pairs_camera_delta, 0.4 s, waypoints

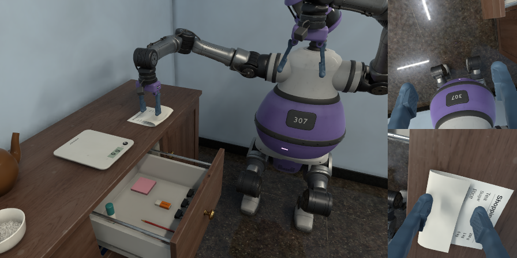R -175 -78 1035, 0 85 52, -91 -22 36, 54. L 312 -172 750, 0 85 52, -93 -20 32, 100. Camera 753, 0 -85 -52

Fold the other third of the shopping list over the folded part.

R: position x=-5 y=+37 z=+6 rotation rx=+0.7 ry=-0.7 rz=+1.4 | L: position x=+0 y=+1 z=+0
